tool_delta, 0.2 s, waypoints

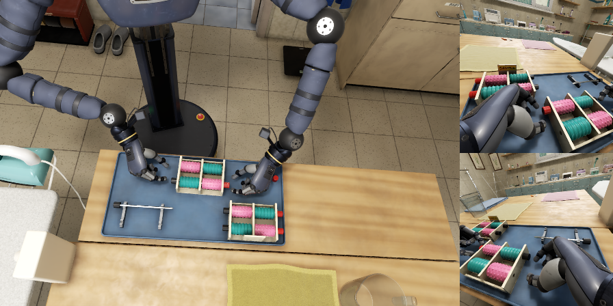R -119 900 367, 70 71 -4, -6 -1 -100, 15, tips 15 25 125, 15 68 126, 6 43 74, -10 40 66, -21 39 60. L 103 902 336, -70 71 4, 5 0 100, 15, tips 15 -25 124, 15 -68 125, 6 -43 74, -10 -41 66, -22 -39 59. Camera 937, 9 89 44, 100 -10 0

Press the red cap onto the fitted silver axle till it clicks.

R500500500500500500501t500500500i500500500m500500500r500500500l500500500 L506496507500500500499t500500500i500500500m500500499r500500500l501500500
